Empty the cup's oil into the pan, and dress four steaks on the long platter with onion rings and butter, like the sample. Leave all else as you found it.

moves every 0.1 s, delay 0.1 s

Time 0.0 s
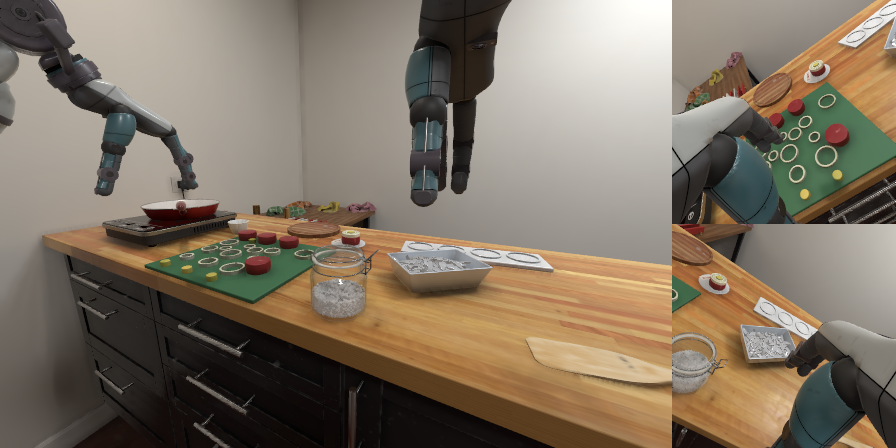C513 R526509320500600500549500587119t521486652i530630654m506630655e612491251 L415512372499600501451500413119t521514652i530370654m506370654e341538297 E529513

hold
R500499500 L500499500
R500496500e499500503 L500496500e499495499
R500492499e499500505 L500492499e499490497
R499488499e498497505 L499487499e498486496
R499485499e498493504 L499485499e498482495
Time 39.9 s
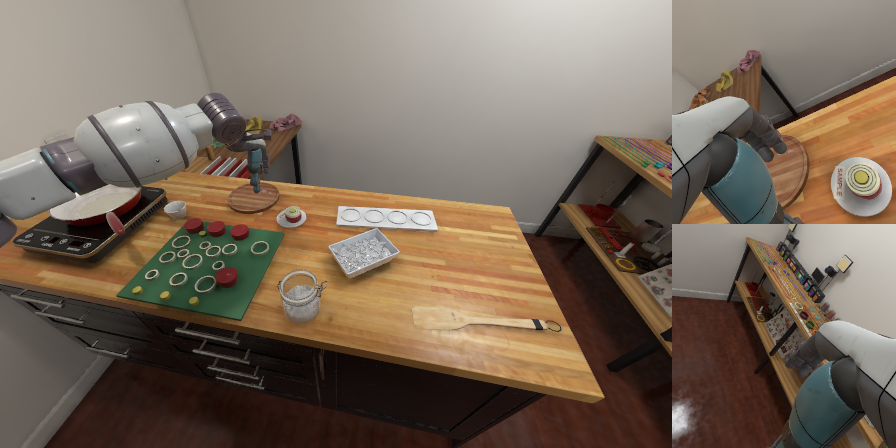C541 R659558286500600500584500554119t521486652i530630654m506630655e663551169 L439611427500600500501500400088t521496653i530388655m506388655e362561314 E512541

B505472500
B505474500
B504477500
B503480500
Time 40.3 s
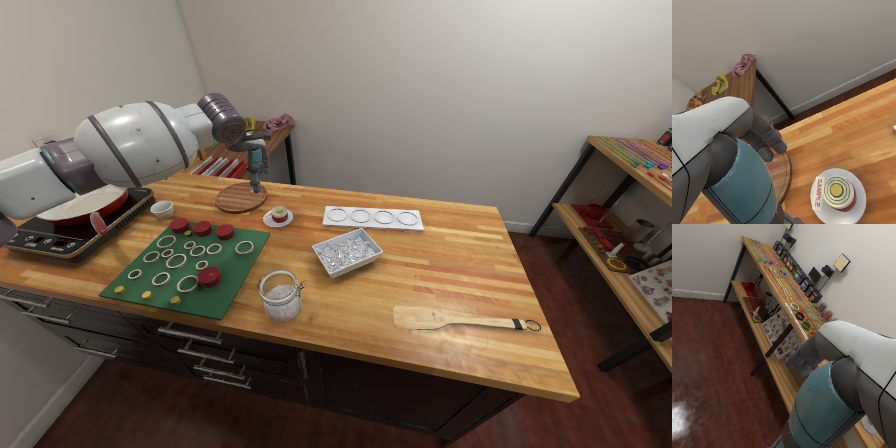C541 R659558286500600499584500554119t521486652i530630654m506630655e662551169 L439611427500600500501500400088t521496653i530388655m506388655e362561314 E512541

B503484500
B502487500
B502491500
B501494500
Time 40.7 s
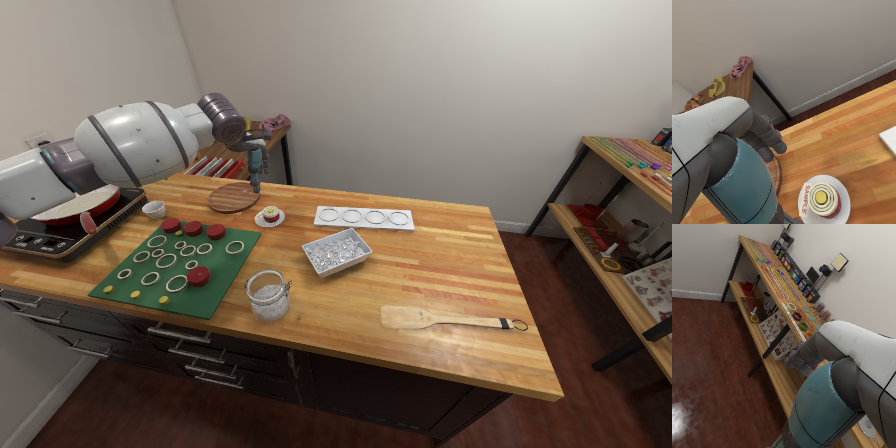C541 R659558286500600500584500554119t521486652i530630654m506630655e662551169 L439611427500600500501500400088t521496653i530388655m506388655e362561314 E512541

hold
hold
hold
hold
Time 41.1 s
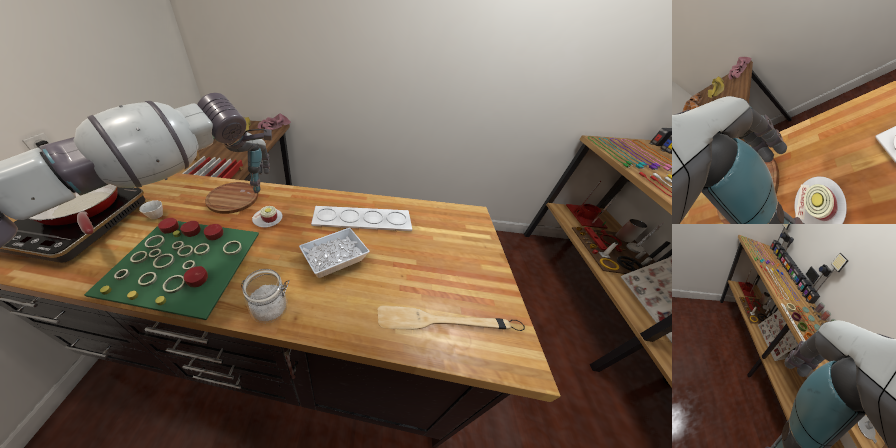C541 R659558286500600500584500554119t521486652i530630654m506630655e663551169 L439611427500600500501500400088t521496653i530388655m506388655e362561314 E512541

hold
hold
hold
hold
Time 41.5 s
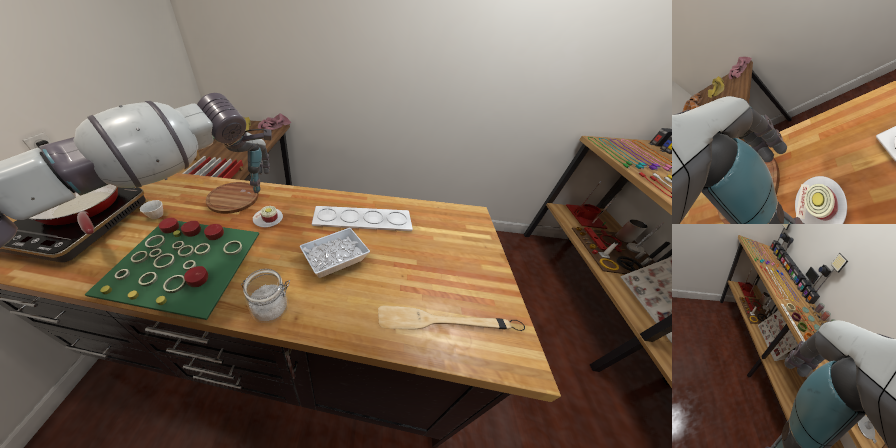C541 R659558286500600500584500554119t521486652i530630654m506630655e663551169 L439611427500600500501500400088t521496653i530388655m506388655e363561314 E512541

hold
hold
hold
hold
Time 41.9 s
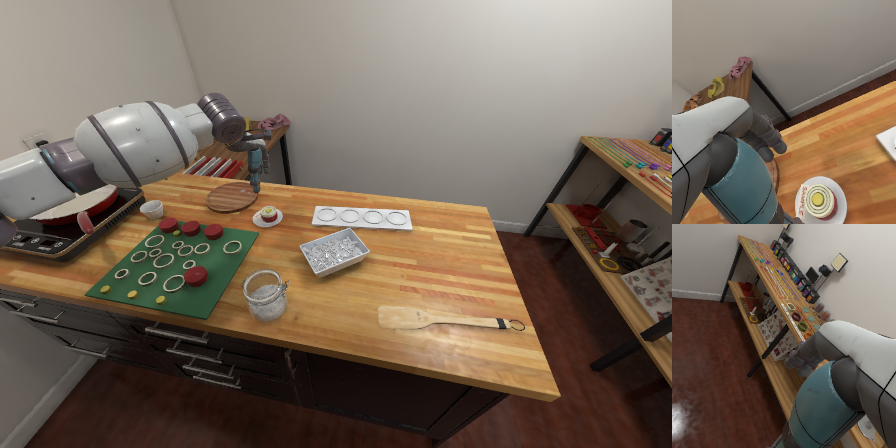C541 R659558286500600500584500554119t521486652i530630654m506630655e663551169 L439611427500600500501500400088t521496653i530388655m506388655e363561314 E512541

hold
hold
hold
hold
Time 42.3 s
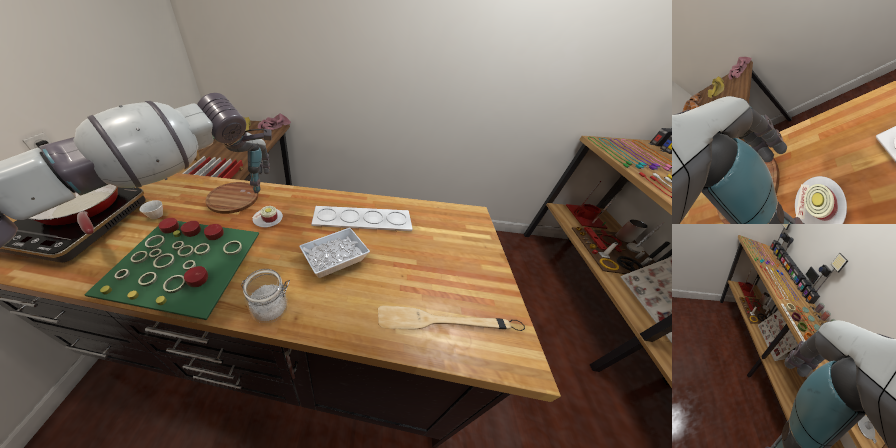C541 R659558286500600500584500554119t521486652i530630654m506630655e663551169 L439611427500600500501500400088t521496653i530388655m506388655e362561314 E512541

hold
L495503492t500498500i500501500m500502500
L489506483t500495500i500504500m500506500
L481510472t500492500i500508500m500505500
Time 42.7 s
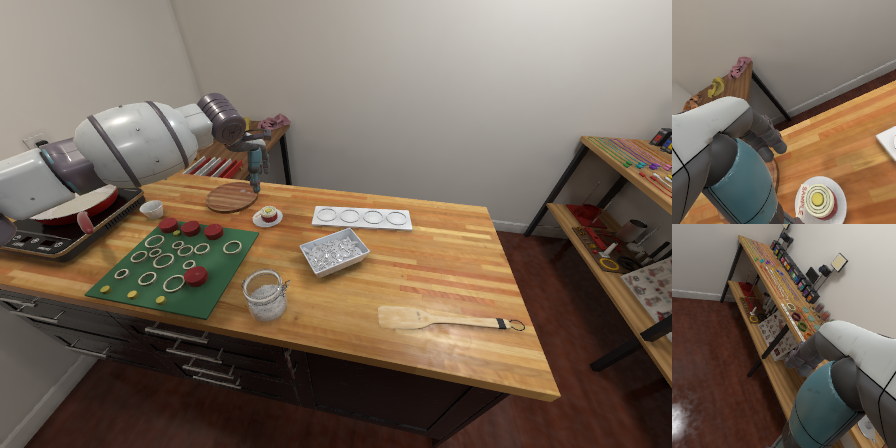C541 R659558286500600500584500554119t521486652i530630654m506630655e663551169 L439611426500600500501500400088t521496653i530388655m506388655e362561313 E512541

L476512464t500496500i500509500m500505500
L473515458t500496500i500503500m500505500
L472516457t500497500i500503500
L472516457t500497500e471491460
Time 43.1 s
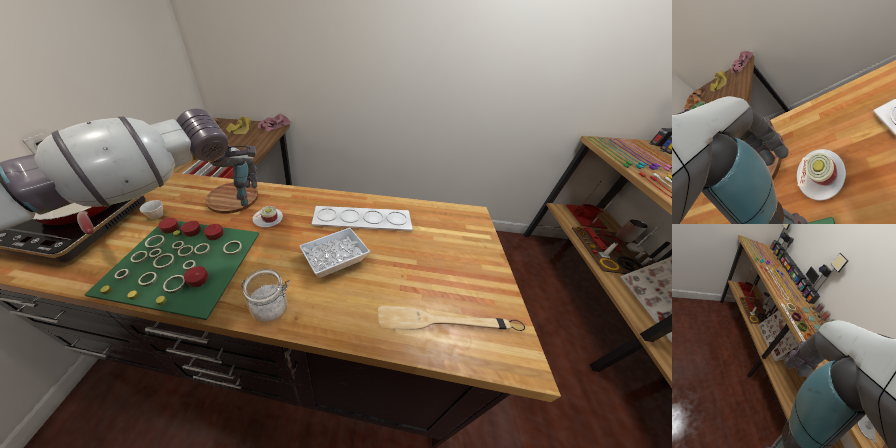C541 R659558286500600500584500554119t521486652i530630654m506630655e663551169 L430616413499600501501501400074t522490653i530397655m506395655e351561301 E512541

L472516457t499500500i500500499
L473515457t500496500i500503500m499503500
L472516457t500498500i500501500m499501500
L472516456t500497500i500502500m500501500
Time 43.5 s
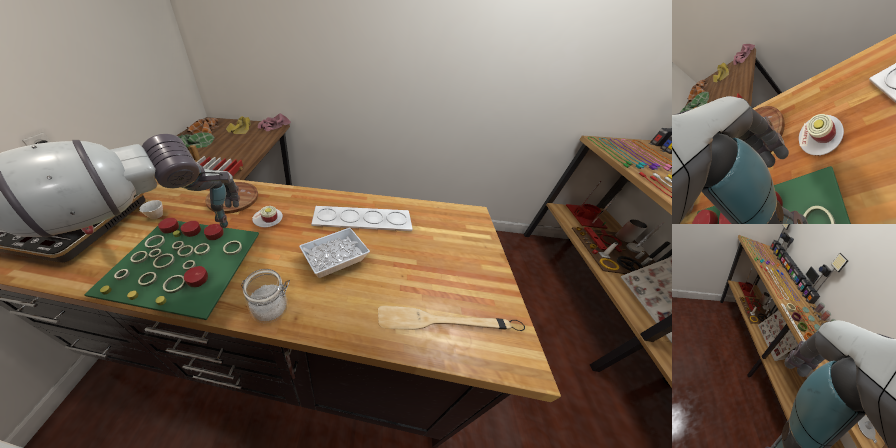C541 R659558286500600500584500554119t521486652i530630654m506630655e663551169 L419622395500600501501501400069t521487653i530398654m506398655e340557284 E512541

L472516457t500500499i500499500m500499500
L472516457t500500499
L472517457t500501500
L475520460
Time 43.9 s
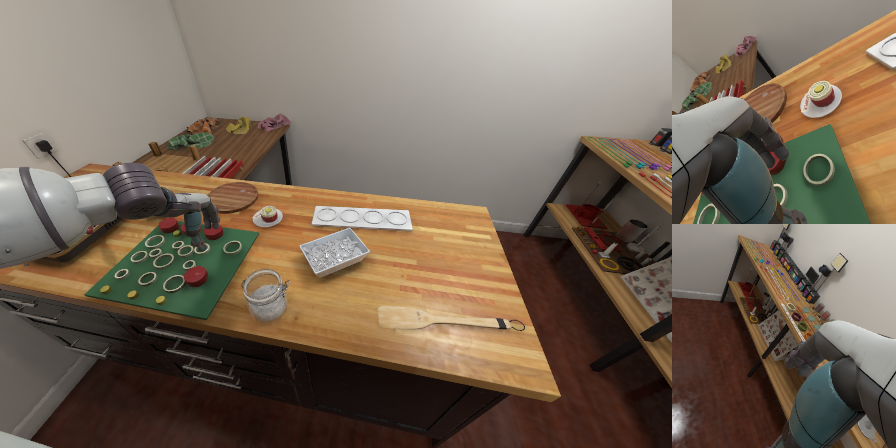C541 R659558286500600500584500554119t521486652i530630654m506630655e663551169 L406630375500600501501501400067t522485653i530399655m506398655e330550262 E512541

L479522466
L486524479
L493522491
L499514498
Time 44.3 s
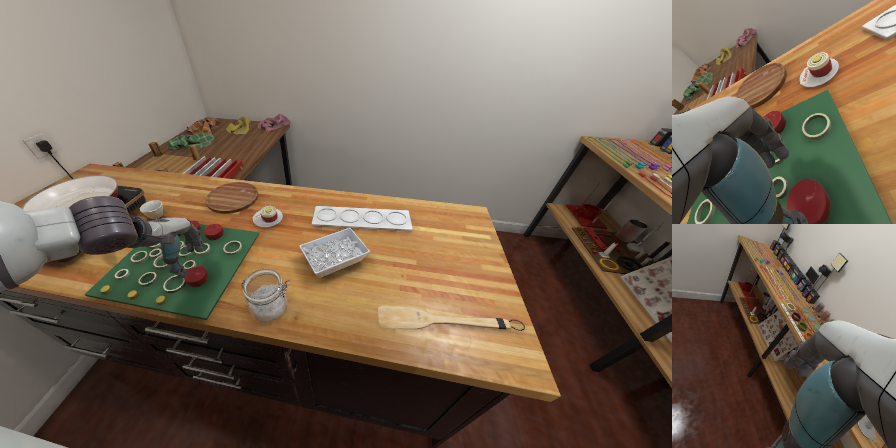C541 R659558286500600500584500554119t521486652i530630654m506630655e663551169 L399637364500600501501501400068t521486653i530398655m506398655e328546254 E512541

L500506500
hold
hold
hold
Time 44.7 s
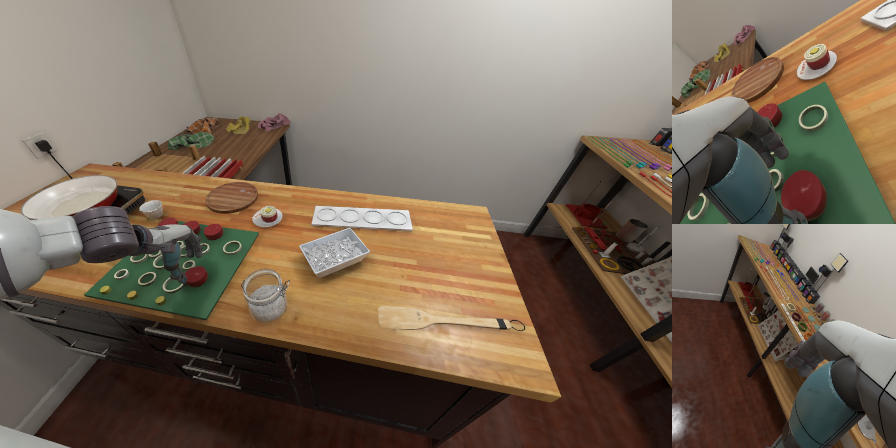C541 R659558286500600500584500554119t521486652i530630654m506630655e663551169 L399641363500600500501500400068t521486653i530398655m506398655e328546254 E512541

hold
hold
L500500501
L500499501
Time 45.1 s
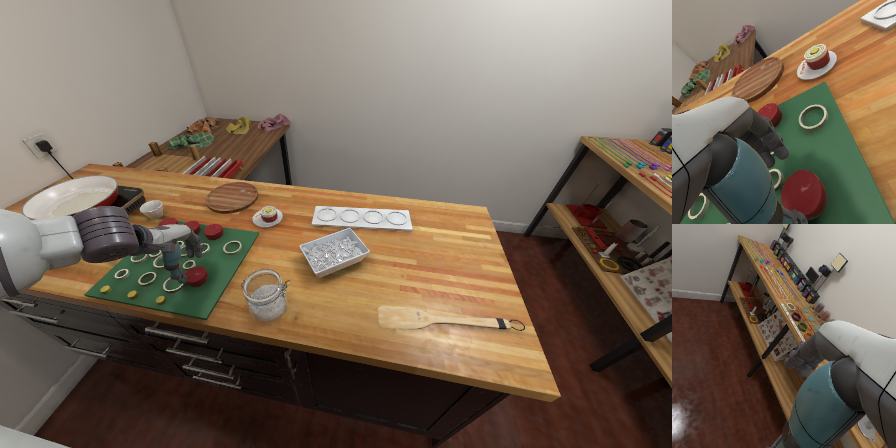C541 R659558286500600500584500554119t521486652i530630654m506630655e663551169 L399641363500600500501500400068t521486653i530398655m506398655e328546254 E512541

hold
hold
hold
hold
